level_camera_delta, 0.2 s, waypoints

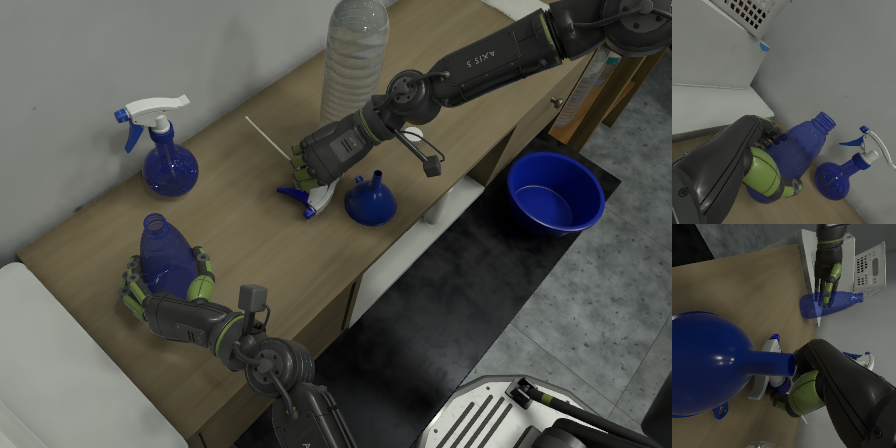R 23 738 579, -42 82 38, -66 1 -75, 16, tips 15 26 125, 15 70 125, 6 44 73, -10 40 65, -21 39 59. L -159 681 374, -28 27 92, 96 1 28, 64, tips 16 -10 125, 21 -88 126, 4 -90 125, -13 -90 122, -27 -87 109. Camera 762, 8 83 55, 100 -9 0

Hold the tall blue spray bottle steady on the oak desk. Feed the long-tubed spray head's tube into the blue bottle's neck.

R500500500500500500485t502520493i503480494m500500497r500500497l501500497 L500500500500500500483t501481498i500508500m500505500r500504500l500500500
